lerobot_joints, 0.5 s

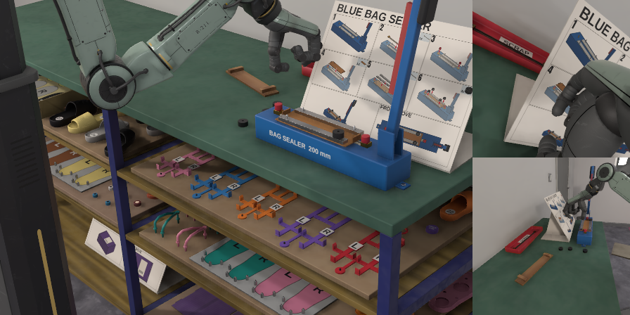R joints 22 4 120 2 -85 -4, 552 -162 142, 4 -2 -100, 95 -31 5, 18, tips 22 30 129, 23 82 131, 8 53 89, -13 48 80. Torso joints 716. Base. Camera -673 -1318 795, 59 66 -46, 73 -68 -5
{"j1.pos": 22.1, "j2.pos": 3.6, "j3.pos": 120.5, "j4.pos": 2.4, "j5.pos": -84.5, "j6.pos": -3.7, "grip.pos": 16, "thumb_x.pos": 22.0, "thumb_y.pos": 30.2, "thumb_z.pos": 128.9, "index_x.pos": 22.9, "index_y.pos": 82.1, "index_z.pos": 130.6, "middle_x.pos": 8.2, "middle_y.pos": 52.5, "middle_z.pos": 89.1, "ring_x.pos": -13.3, "ring_y.pos": 48.5, "ring_z.pos": 79.6, "t1.pos": 715.5, "forward.pos": 0.0, "left.pos": 0.0, "turn_left.pos": 0.0}

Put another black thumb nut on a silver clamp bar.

{"j1.pos": 4.1, "j2.pos": 3.6, "j3.pos": 112.7, "j4.pos": -13.8, "j5.pos": -78.8, "j6.pos": 19.8, "grip.pos": 16, "thumb_x.pos": 21.8, "thumb_y.pos": 30.2, "thumb_z.pos": 128.4, "index_x.pos": 22.5, "index_y.pos": 81.5, "index_z.pos": 130.5, "middle_x.pos": 8.2, "middle_y.pos": 52.7, "middle_z.pos": 88.8, "ring_x.pos": -13.3, "ring_y.pos": 48.5, "ring_z.pos": 79.3, "t1.pos": 715.5, "forward.pos": 0.1, "left.pos": 0.0, "turn_left.pos": 0.0}
